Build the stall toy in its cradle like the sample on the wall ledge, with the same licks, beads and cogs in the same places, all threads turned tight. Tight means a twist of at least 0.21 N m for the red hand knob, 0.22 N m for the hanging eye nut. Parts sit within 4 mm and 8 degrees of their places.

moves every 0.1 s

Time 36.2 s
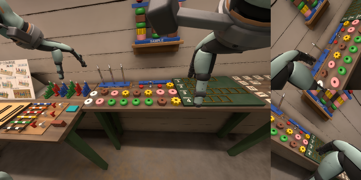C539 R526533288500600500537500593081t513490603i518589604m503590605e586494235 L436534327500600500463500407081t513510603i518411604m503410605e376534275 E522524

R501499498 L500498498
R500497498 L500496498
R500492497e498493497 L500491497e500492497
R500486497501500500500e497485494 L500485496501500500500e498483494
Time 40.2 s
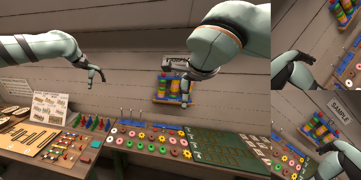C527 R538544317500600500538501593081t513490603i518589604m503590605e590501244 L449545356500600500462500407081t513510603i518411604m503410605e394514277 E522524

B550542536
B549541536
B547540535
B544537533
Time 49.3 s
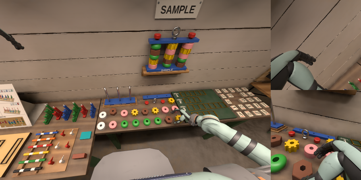C548 R563647318443582502504500600058t513505605i518576606m503576605e624590233 L393536321500600500510500401081t513510603i518411604m503410605e380506226 E494546

R500499502t500499500i500499500
Rt500503500i500498500m500497500
Rt500496500i500502500m500499500
R500499499500499500500
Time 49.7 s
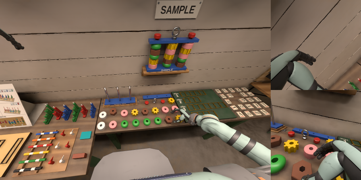C548 R563647319443582502504500600054t513507605i518574606m504574605e624590233 L393536321500600500510500401081t513510603i518411604m503410605e380506227 E494546

hold
L500506498500499498500t500495501i500505501m500506500
L500519497501497496500t500489501i500511501m500511500
L498531495502496493500t500492501i500511501m500512500
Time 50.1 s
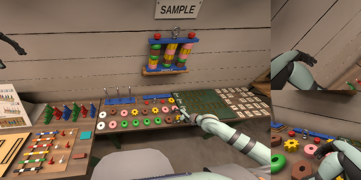C548 R563647318443582502504500600057t513505605i518575606m504574605e624590234 L393542320504600501513501401071t513503605i518420606m504418605e377508226 E494546

L498540494503495491500t500495500i500504500m500505500e467553498
L500546494503495490500t500497500e459587510
L501550495503495489500t500489501i500506501m500503500e468595511
L500552494503493488500t500498500i500502500m500502500e484580499
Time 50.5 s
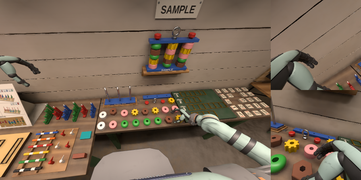C548 R564647318443582502504500600057t513505605i518575606m504574605e624590234 L394564318519598507521503402059t513495605i518425606m504423605e363541228 E494546

L505552492503492488500t500491500i500505500m500504500e495566490
L510550492503493488500t500503499i500497499m500501500
L516549493503493487500i500498499m500499500
L521547493503493487500m500499500
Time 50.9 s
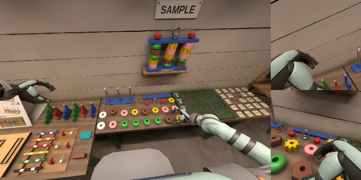C548 R563647318443582502504500600057t513505605i518575606m504574605e624590234 L400586316537592515533502406060t513496604i518424605m504424605e363567223 E494546

L527544494503494490500t500502500e511544490
L533541496502496493500e513542498
L538535497501498496500e513535506
L543529498500499498500e512531512
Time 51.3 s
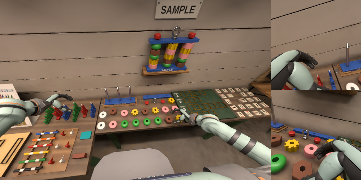C548 R563647318443582502504500600057t513505605i518575606m504574605e624590234 L415603314544588520538502408061t513498604i518424605m504424605e368585221 E494546

L547524498e517536518
L549520498500500499500e522538522
L551517499501499498500e525536524
L551515499e529534526
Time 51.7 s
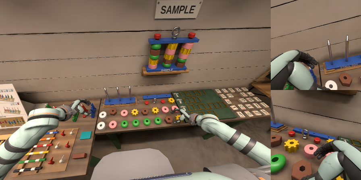C548 R563647318443582502504500600057t513505605i518575606m504574605e624590234 L437613314546586521540502408061t513497604i518424605m504424605e377601230 E494546

L551514499500500498500e534534525
L551514499500500498500e538533523
L551514499e541530520
L551514499500499498500e543527516
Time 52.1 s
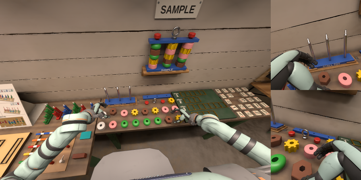C548 R563647318443582502504500600057t513505605i518575606m504574605e624590234 L460619313547586522540501409061t513497604i518424605m504424605e394615240 E494546

L551514498e543523512
L550514498501500498500e542518510
L550514499e541515510
L550514499500499498500e540511510
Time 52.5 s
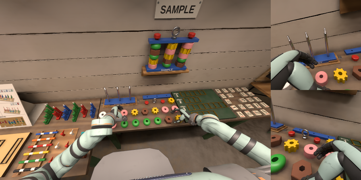C548 R563647318443582502504500600057t513505605i518575606m504574605e624590234 L482626313549584523541501409061t513497604i518424605m504424605e413624245 E494546

L550514499500499498500e539508510
L550514498e534503513
L550514498501500498500e533501514
L550514499501499498500e534499511
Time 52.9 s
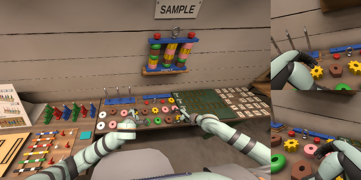C548 R563647318443582502504500600057t513505605i518575606m504574605e623590234 L505633313550583524543501410061t513497604i518424605m504424605e429626251 E494546

L548516500500499498500e535498509
L546518500500500498500e534497509
L541520500e528495512
L534520501500500499500e520490520
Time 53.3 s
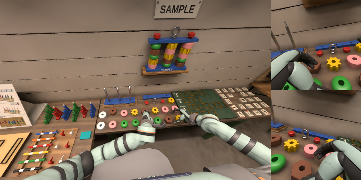C548 R563647318443582502504500600057t513505605i518575606m504574605e623590234 L525641313551582525543501410061t513497604i518424605m504424605e443625255 E494546

L525518502e512488523
L515515502e508490518
L506507501e503495509
R499498499 Le501498503
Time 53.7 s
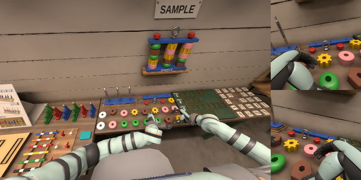C548 R563647318443582502504500600057t513505605i518575606m504574605e623590233 L532647314551582525543501410061t513497604i518424605m504424605e448621262 E494546

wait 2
L499499499
hold
L498498499
hold
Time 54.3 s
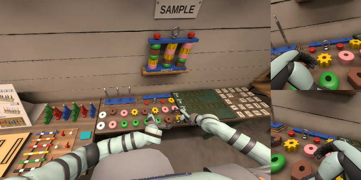C548 R563647318443582502504500600057t513505605i518575606m504574605e623590234 L531647314551582525543500410061t513497604i518424605m504424605e447621262 E494546

hold
L505508501e503495508
L510518502e507490515
L511520503e509489517
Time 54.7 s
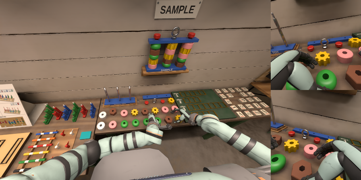C548 R563647318443582502504500600057t513505605i518575606m504574605e623590234 L534651315551582525543500410061t513497604i518424605m504424605e449619266 E494546

L509517503e509490515
L505509502e506494509
Le502497503
hold
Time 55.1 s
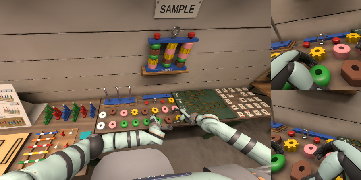C548 R563647318443582502504500600057t513505605i518575606m504574605e623590233 L536656315551582525543500410061t513497604i518424605m504424605e451616269 E494546

hold
hold
hold
Lt500495500i500507500m500505500
hold
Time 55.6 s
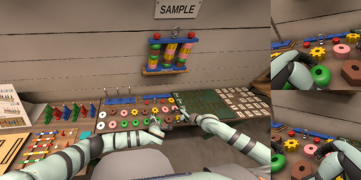C548 R563647318443582502504500600057t513505605i518575606m504574605e623590234 L536656315551582525543500410059t513497605i518425605m504425605e451616269 E494546

Lt500495500i500506500m500505500
Lt500495500i500506500m500505500
Lt500496500i500505500m500505500
Lt500501500i500500501m500505500
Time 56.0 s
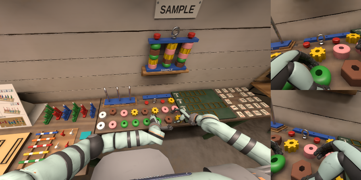C548 R563647318443582502504500600057t513505605i518575606m504574605e623590234 L536656315551582525543500410048t513492605i518432605m504432605e451616269 E494546

Lt500496500i500502500m500501500
Lt501486499i500508499m500502499
Lt501477497i500513498m500505499
Lt501477496i500514498m500507498
L498492500t501477496i499516498m500509499e499498503
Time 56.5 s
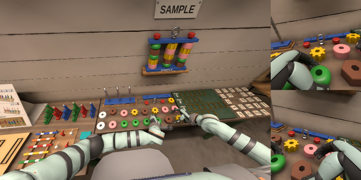C548 R563647318443582502504500600057t513505605i518575606m504574605e623590234 L536656315551582525543500410045t513490604i518433605m504432605e451616269 E494546

L495481501i499516497m500509498e496494509
L488473506500498500500e491496508
L478469513500497500500t502477496
L471467518500497500500
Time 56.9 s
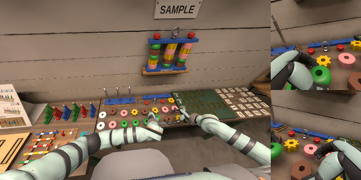C548 R563647318443582502504500600057t513505605i518575606m504574605e623590234 L531646319551582526545500411045t512490605i518434605m503433605e446615272 E494546

L466466520500496500500
L464467521500496500500e479497507
L464467521501496500500e479495508
L464468521501496500500e480495507
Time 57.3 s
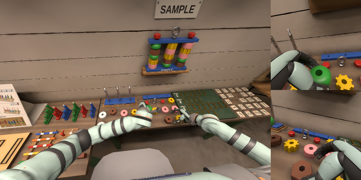C548 R563647318443582502504500600057t513505605i518575606m504574605e623590234 L516631328550582528550500413045t512490605i518434605m503433605e437614275 E494546

L464469521500496500500e482494506
L463469520500496500500e482493506
L463469520501496500500e482492507
L462470521501496500500e483491507
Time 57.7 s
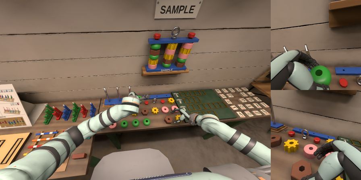C548 R563647318443582502504500600057t513505605i518575606m504574605e623590234 L500618338548582531555500416045t512490605i518434605m503433605e428611278 E494546

L461471521500495500500e483490507
L460475521500495500500e481489507
L458480522500496500500e478489506
L457485523501496500500e476489503
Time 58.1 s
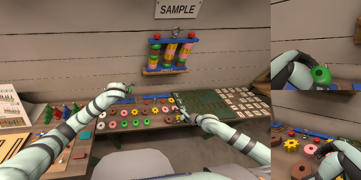C548 R563647318443582502504500600057t513505605i518575606m504574605e623590233 L483608348546582534560499420045t512490605i518434605m503433605e419606280 E494546

L457490522501495500500e476489501
L463495518500496501500e479490500
L472498513500497501500
L482499508
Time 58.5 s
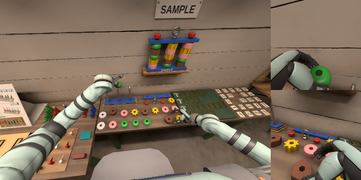C548 R563647318443582502504500600057t513505605i518575606m504574605e624590233 L467605356544582537564500424045t512490605i518434605m503433605e410602280 E494546

hold
L498499499501499500500
hold
hold
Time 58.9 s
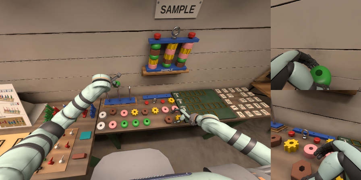C548 R563647318443582502504500600057t513505605i518575606m504574605e624590233 L465606357543582538565500424045t512490605i518434605m503433605e409602280 E494546

R493508499 L499505500
R487518498 L500512501
R486520498 L499517500
R488516498 L499519499
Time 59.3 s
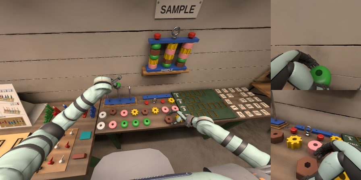C548 R559653318443582502504500600057t513505605i518575606m504574605e620596233 L466611358543582538565500424045t512490605i518434605m503433605e409603278 E494546

R492509498 L499522498
L499525498e496504493
L499532499e496505492
L499538499e498508491
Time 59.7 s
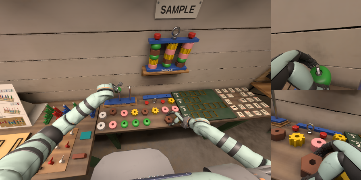C548 R558656318443582502504500600057t513505605i518575606m504574605e618599233 L466623358543582538565500424045t512490605i518434605m503433605e408606275 E494546

L499540499e500509490
L499541499e502508491
L500538498e503507493
L499534498
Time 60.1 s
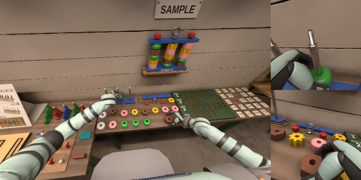C548 R558656318443582502504500600057t513505605i518575606m504574605e618599233 L466641358543582538565500424045t512491605i518434605m503433605e409609271 E494546

L499525499
L499516499
L499508499
hold
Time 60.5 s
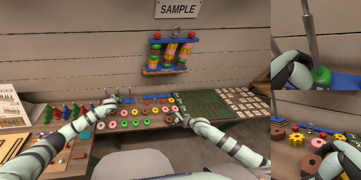C548 R558656318443582502504500600057t513505605i518575606m504574605e618599233 L466650358543582538565500424045t513491605i518434605m503433605e410611270 E494546

hold
R499499499
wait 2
Lm501507499
R499498498
hold
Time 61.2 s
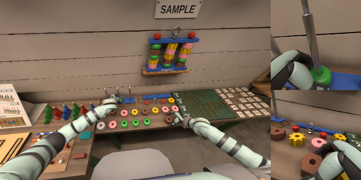C548 R557656318443582502504500600057t513505605i518575606m504574605e618599233 L465650358543582538565500424045t513491605i518434605m504433605e410611270 E494546

hold
hold
Rt500503500i500497500m500495500 Lt501488499i499508499m500504500
Lt500499500i500501500m500501500
Rt500503500i500497500m500495500 Lt500501500i500499500m500499500
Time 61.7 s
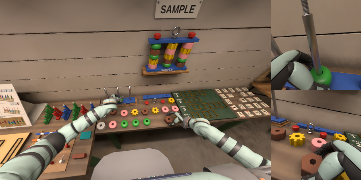C548 R557656317443582502504500600051t513507605i518572606m504570605e618599233 L466650358543582538565500424047t514492605i518433605m504432605e410611270 E494546

Rt500503500i500497500m500495500 Lt500501500i500498500m500498500
Rt500503500i500496500m500495500 Lt500501500i500498500m500497500
Rt500503500m500501500 Lt500502500i500497500m500497500
Rt500498500i500496500 Lt499506500i500493500m500493500
